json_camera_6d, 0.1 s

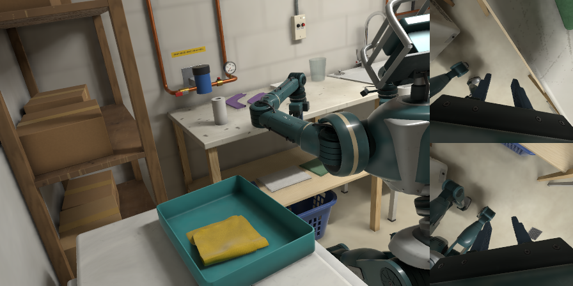R 674 -66 1318, 13 92 38, 47 -39 79, 44. L 366 -69 1449, 14 91 38, 46 -41 79, 44. Base. Camera 1390, -14 -92 -38
{"right": {"position": [0.674, -0.066, 1.318], "rotation": [-0.875, -0.075, 0.478, 0.467, -0.391, 0.793], "gripper": 0.044}, "left": {"position": [0.366, -0.069, 1.449], "rotation": [-0.875, -0.064, 0.480, 0.462, -0.406, 0.789], "gripper": 0.044}, "base": [0.000, 0.000, 0.000]}

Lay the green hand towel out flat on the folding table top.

{"right": {"position": [0.677, -0.047, 1.325], "rotation": [-0.875, -0.075, 0.478, 0.467, -0.391, 0.793], "gripper": 0.044}, "left": {"position": [0.369, -0.052, 1.456], "rotation": [-0.875, -0.064, 0.480, 0.462, -0.406, 0.789], "gripper": 0.044}, "base": [0.000, 0.000, 0.000]}
